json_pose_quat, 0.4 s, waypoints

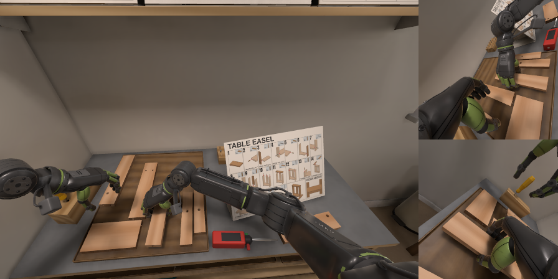R 463 91 42, 1 2 -100, 14 99 2, 43, tips 17 16 124, 22 74 125, 4 74 125, -12 74 122, -27 70 109. L 471 229 176, 3 0 -100, -66 75 -2, 60, tips 15 -10 125, 21 -84 125, 4 -84 125, -12 -85 122, -28 -87 109. Base. Head -13 38. Camera 108 -17 637, 77 -18 -61, -22 -98 0
{"right": {"position": [0.463, 0.091, 0.042], "rotation": [0.003, 0.069, 0.998, 0.008], "gripper": 0.043, "thumb": [0.017, 0.016, 0.124], "index": [0.022, 0.074, 0.125], "middle": [0.004, 0.074, 0.125], "ring": [-0.012, 0.074, 0.122], "little": [-0.027, 0.070, 0.109]}, "left": {"position": [0.471, 0.229, 0.176], "rotation": [0.015, -0.354, 0.935, -0.007], "gripper": 0.060, "thumb": [0.015, -0.010, 0.125], "index": [0.021, -0.084, 0.125], "middle": [0.004, -0.084, 0.125], "ring": [-0.012, -0.085, 0.122], "little": [-0.028, -0.087, 0.109]}, "base": [0.000, 0.000, 0.000], "head": [-0.222, 0.659]}

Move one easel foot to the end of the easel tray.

{"right": {"position": [0.463, 0.096, 0.019], "rotation": [0.004, 0.070, 0.998, 0.009], "gripper": 0.028, "thumb": [0.019, 0.068, 0.101], "index": [0.020, 0.045, 0.116], "middle": [0.004, 0.058, 0.120], "ring": [-0.012, 0.066, 0.120], "little": [-0.028, 0.070, 0.109]}, "left": {"position": [0.472, 0.229, 0.176], "thumb": [0.015, -0.009, 0.125], "index": [0.021, -0.085, 0.125]}}
